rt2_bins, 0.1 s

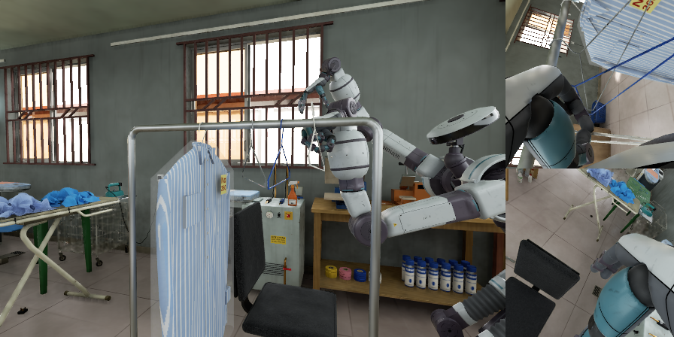R 745 -214 1532, -13 0 -99, 99 0 -13, 119, tips 21 -14 152, 30 130 154, 6 130 155. L 711 438 1271, -15 65 -75, -88 -44 -20, 0, tips 19 -50 133, 28 -63 135, 9 -55 82. Camera 710 1269 1247, 25 -97 -4, -97 -25 1

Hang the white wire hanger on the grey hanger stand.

0 128 128 128 128 128 128 0 128 128 128 128 128 128 128 128 128 128 126 126 128 128 128 255 128 128 128 128 128 128 128 128 130
